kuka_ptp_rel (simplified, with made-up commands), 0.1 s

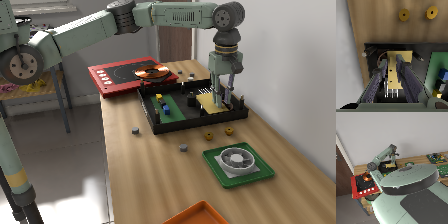R joints 0 101 88 83 80 93 38, 660 -386 56, 0 0 -100, -86 51 0, 23. Torso joints 611. Base. Camera 15 -794 441, 61 62 -50, 70 -72 -3

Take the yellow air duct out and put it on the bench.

PTP_REL {A1 0.12, A2 -0.13, A3 0.15, A4 -0.12, A5 0.12, A6 -0.13, A7 0.03}
